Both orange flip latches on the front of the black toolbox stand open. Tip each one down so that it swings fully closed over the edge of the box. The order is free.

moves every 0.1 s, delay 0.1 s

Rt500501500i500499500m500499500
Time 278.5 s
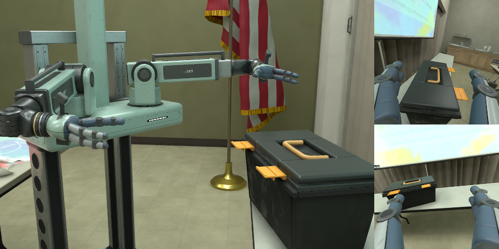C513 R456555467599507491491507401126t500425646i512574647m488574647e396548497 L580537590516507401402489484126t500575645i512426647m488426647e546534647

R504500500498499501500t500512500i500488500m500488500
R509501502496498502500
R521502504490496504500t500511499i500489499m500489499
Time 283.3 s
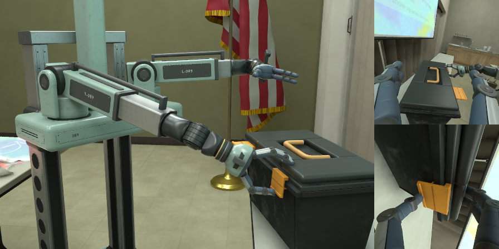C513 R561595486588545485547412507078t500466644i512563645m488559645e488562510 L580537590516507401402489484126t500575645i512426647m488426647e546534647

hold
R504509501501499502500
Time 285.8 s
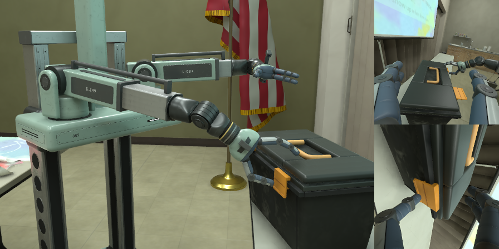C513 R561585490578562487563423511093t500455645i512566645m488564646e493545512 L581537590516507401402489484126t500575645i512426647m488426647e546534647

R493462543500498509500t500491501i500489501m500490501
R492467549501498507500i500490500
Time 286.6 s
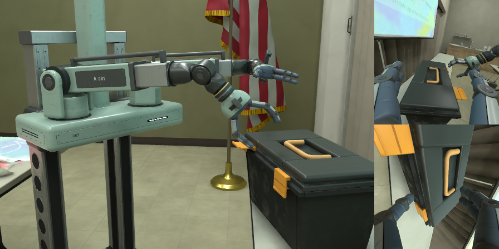C513 R555569526570571493571431513090t500446645i512553647m488553646e490528539 L581537590516507401402489484126t500575645i512426647m488426647e546534647

R489500557503497501500
R490503554503497501500
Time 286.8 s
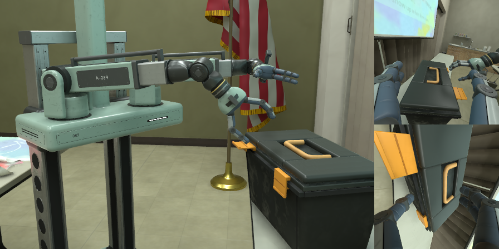C513 R554569536570572495571431513090t500446645i512553647m488553646e488528547 L581537590516507401402489484126t500575645i512426647m488426647e546534647

R492504543
R495504531502498501500
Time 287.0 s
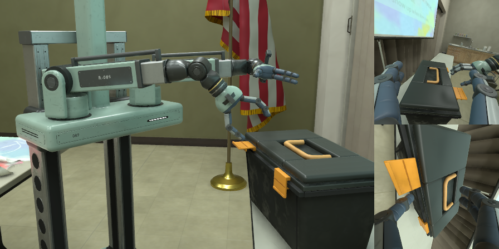C513 R552570544569572497572431513090t500446645i512553647m488553646e486528552 L581537590516507401402489484126t500575645i512426647m488426647e546534647

R497502517
hold
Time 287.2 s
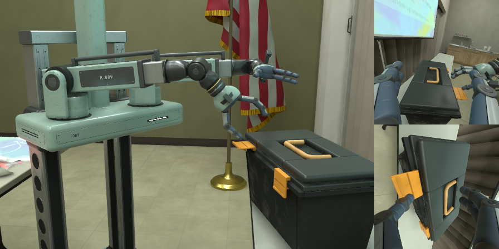C513 R552570548569572498572432513090t500446645i512553647m488553646e486529555 L581537590516507401402489484126t500575645i512426647m488426647e546534647

hold
hold
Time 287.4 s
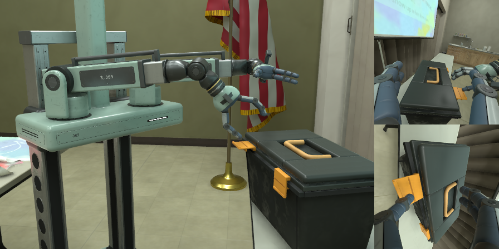C513 R552571549569572499572432513090t500446645i512553647m488553646e486529555 L581537590516507401402489484126t500575645i512426647m488426647e546534647

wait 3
R499499498
hold
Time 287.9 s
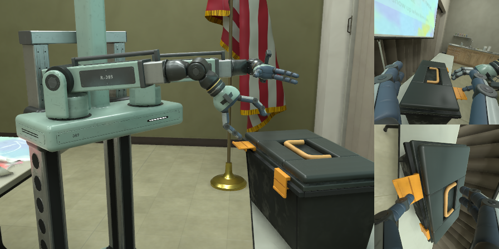C513 R552571548569572499572432513090t500446645i512553647m488553646e486529555 L581537590516507401402489484126t500575645i512426647m488426647e546534647

hold
hold
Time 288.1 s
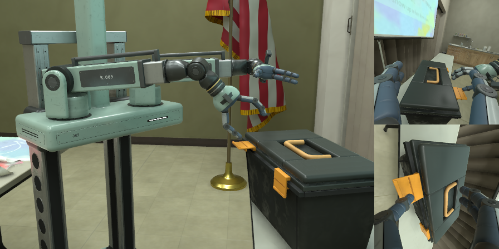C513 R552570548569572499572432513090t500446645i512553647m488553646e485529555 L581537590516507401402489484126t500575645i512426647m488426647e546534647

R500505500500500501500t500505500i500495500m500493500
R499512500500499502500t500511500i500489500m500487500
R500522500499499503500i500489500m500487500
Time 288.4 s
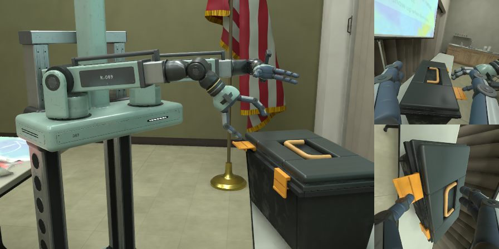C513 R552571548569573499572432513085t500448645i512551647m488550646e486529555 L581537590516507401402489484126t500575645i512426647m488426647e546534647

R500528499499499504500t500508500i500489500m500489500
R501532499499500503500t500505500i500495500m500495500
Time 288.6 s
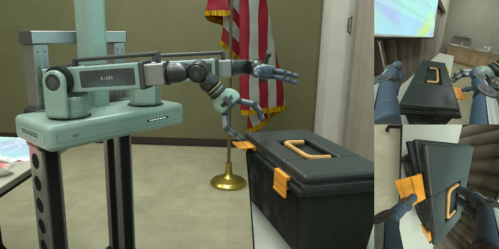C513 R552575548567574499573434514070t500455645i512543647m488542646e487532555 L581537590516507401402489484126t500575645i512426647m488426647e546534647

R502534500t500504500i500495500m500496500
R502533500501500497500t500503500i500496500
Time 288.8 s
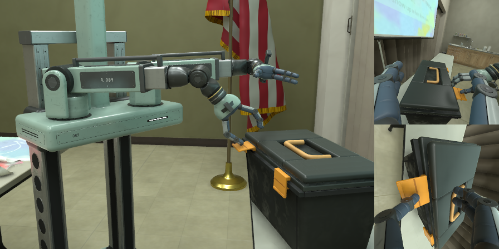C513 R552579548566575499574435515065t500458645i512540647m488539646e487534555 L581537590516507401402489484126t500575645i512426647m488426647e546534647

R502531500502500491500t500507499i500493499m500493499
R499525500503500485500t500519496i500484497m500484497
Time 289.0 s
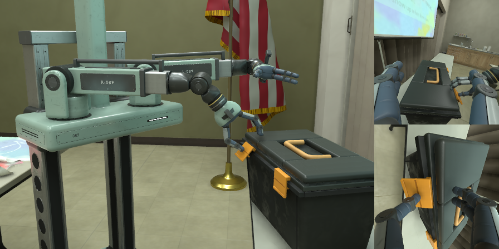C513 R552586548567574499573434514060t500460645i512538647m488537646e487541555 L581537590516507401402489484126t500575645i512426647m488426647e546534647

R497523500504500483500t500516497i500484498m500486498
R497523500504500483500t500507499i500486499m500487499
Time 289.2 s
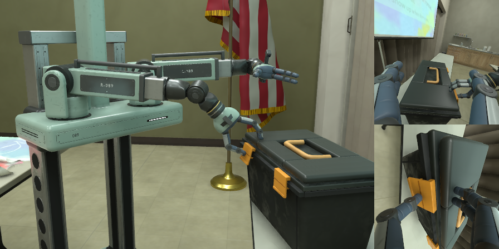C513 R552588548573569500568428513058t500465645i512542646m488539646e484544555 L580537590516507401402489484126t500575645i512426647m488426647e546534647

R498523500504500483500t500497502i500488500m500489500
R500521500504500483500t500493502i500487499m500488499
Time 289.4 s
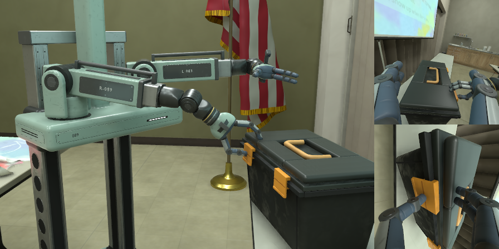C513 R552590548580560501559420512055t500472643i512546647m488543647e480550554 L580537590516507401402489484126t500575645i512426647m488426647e546534647

R500519500504499484500
R501517500503499485500
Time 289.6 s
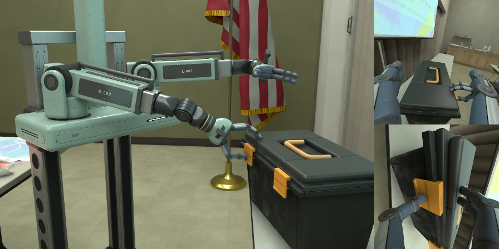C513 R552592548586551502550414510066t500467644i512551647m488549647e476556554 L580537590516507401402489484126t500575645i512426647m488426647e546534647

R501515499503500486500
R501512499502500490500
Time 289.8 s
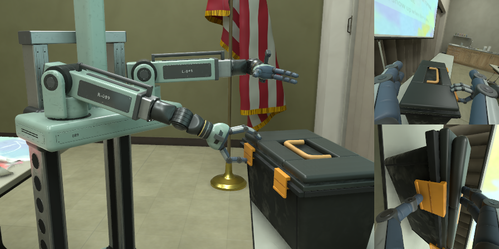C513 R551594548591541504541409508071t500466643i512555646m488554646e473563553 L580537590516507401402489484126t500575645i512426647m488426647e546534647

Rm500477500
hold
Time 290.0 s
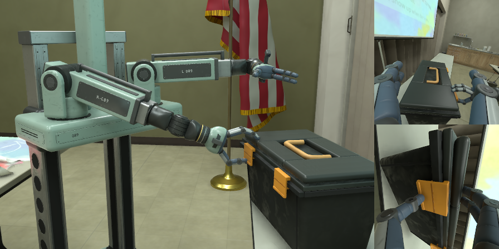C513 R551595548593536504536407507070t500469643i512557646m488555646e472565553 L580537590516507401402489484126t500575645i512426647m488426647e546534647

hold
hold
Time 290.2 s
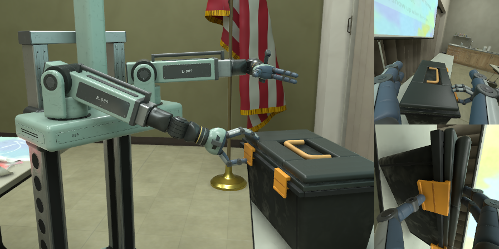C513 R551595548593536504535407507070t500469642i512557646m488556646e472565553 L580537590516507401402489484126t500575645i512426647m488426647e546534647

R503504500499500505500t500495503m500476500
R502501500498499511500t500486506i500485503m500485503
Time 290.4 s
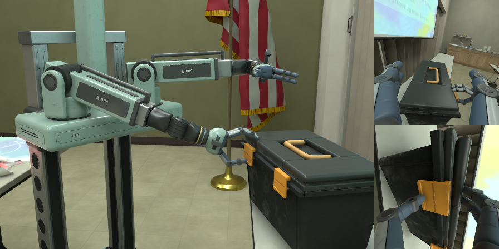C513 R551595548593536504535407507070t500469642i512557646m488556646e472564553 L580537590516507401402489484126t500575645i512426647m488426647e546534647

R501496501497499516500t500468506i500503504m500504503
R502490501496499520500t500461502i500514502m500516501
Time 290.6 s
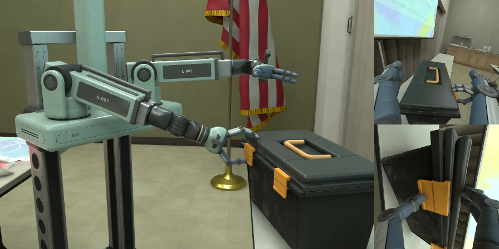C513 R551594548592540503540408508073t500466645i512557646m488556646e472563553 L580537590516507401402489484126t500575645i512426647m488426647e546534647

R502482498496501520500t500472498i500513500
R500471496497502515500i500513497m500514497
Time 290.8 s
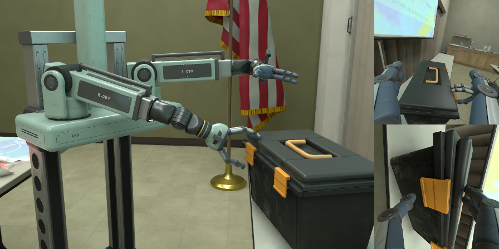C513 R551593549585552504551415511113t500436649i512566648m488566648e476554554 L581537590516507401402489484126t500575645i512426647m488426647e546534647

R496462496498502510500t500493497i500506498m500506498
R494455499499501506500i500503499m500503499
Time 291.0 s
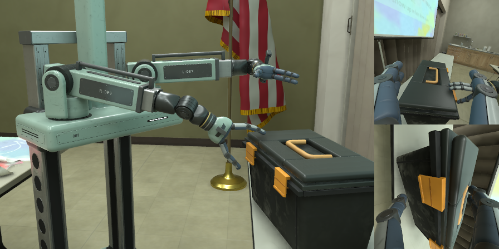C513 R551590548581558502558419511125t500429647i512571647m488572647e478551554 L581537590516507401402489484126t500575645i512426647m488426647e546534647

R493450500499500504500t500497499
R491447501
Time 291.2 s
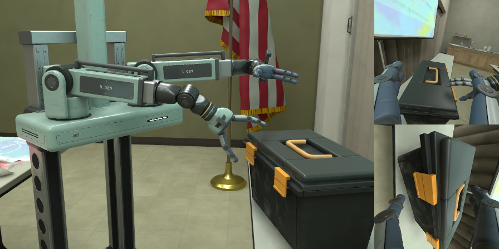C513 R550583548579562501561422511126t500426646i512574646m488574646e478544554 L581537590516507401402489484126t500575645i512426647m488426647e546534647

R490449501499500502500m500499500
R490453501
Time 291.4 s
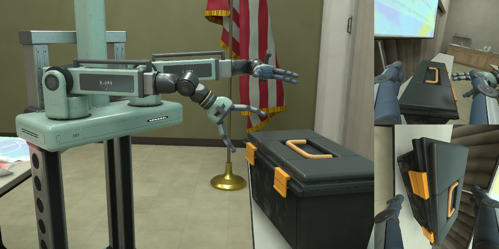C513 R548572548578563501563423512126t500425645i512574646m488575646e476533555 L581537590516507401402489484126t500575645i512426647m488426647e546534647

R492461501
R494471501
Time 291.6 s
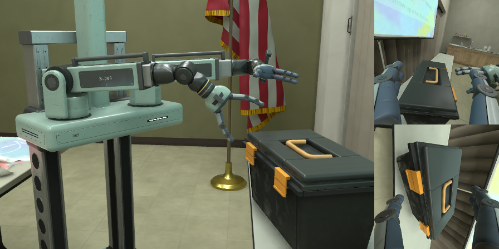C513 R547566549577564500563424512126t500425645i512574646m488574646e476529555 L581537590516507401402489484126t500575645i512426647m488426647e546534647

R496482500
hold
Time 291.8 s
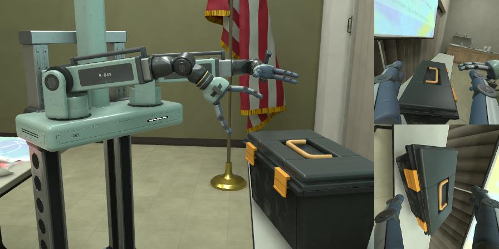C513 R546561549577564500564424512126t500425645i512574646m488574646e475525556 L581537590516507401402489484126t500575645i512426647m488426647e546534647

hold
hold
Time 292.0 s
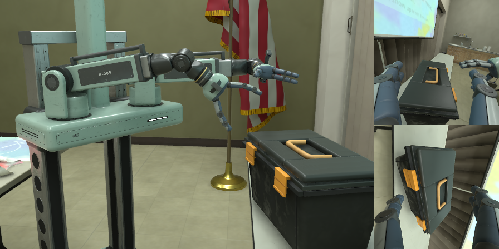C513 R545558549577564500563424512126t500425645i512574646m488574646e475523556 L581537590516507401402489484126t500575645i512426647m488426647e546534647

hold
hold
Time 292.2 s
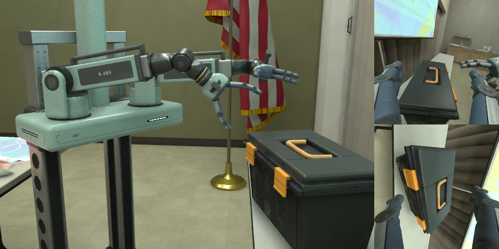C513 R545558549577564500563424512126t500425645i512574646m488574646e475523556 L581537590516507401402489484126t500575645i512426647m488426647e546534647

hold
hold
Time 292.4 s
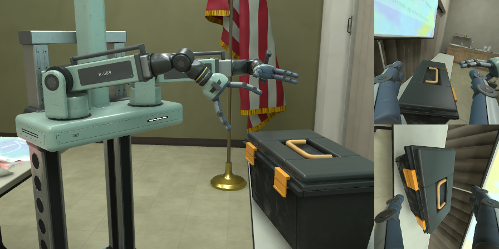C513 R545558549577564500563424512126t500425645i512574646m488574646e475524556 L581537590516507401402489484126t500575645i512426647m488426647e546534647

hold
hold
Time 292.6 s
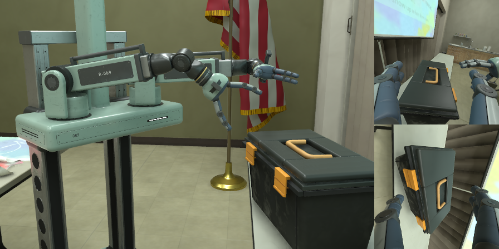C513 R545558549577564500563424512126t500425645i512574646m488574646e475524556 L581537590516507401402489484126t500575645i512426647m488426647e546534647

hold
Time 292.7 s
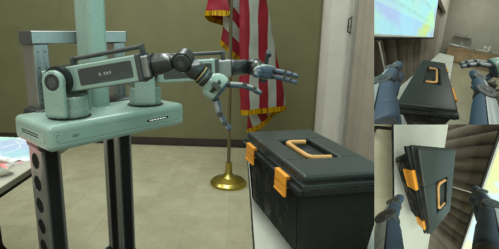C513 R545558549577564500563424512126t500425645i512574646m488574646e475524556 L581537590516507401402489484126t500575645i512426647m488426647e546534647

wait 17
R499499500
done
